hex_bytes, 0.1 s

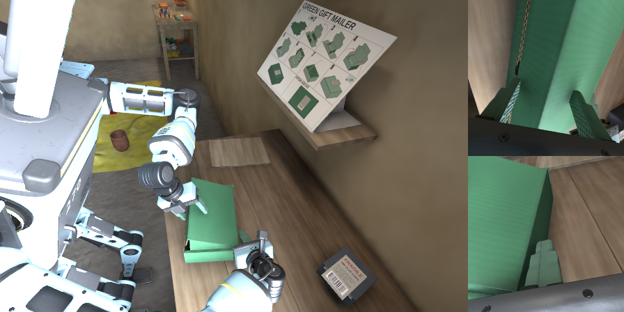R 72 714 370, -27 46 84, 95 0 31, 0. L -90 655 409, 41 91 4, 91 -41 9, 67. Base. Camera 1553, 4 69 72, 100 -6 0

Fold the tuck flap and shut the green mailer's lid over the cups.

800800800800800800FFF7FB7CB7EB83A80480053C800800800
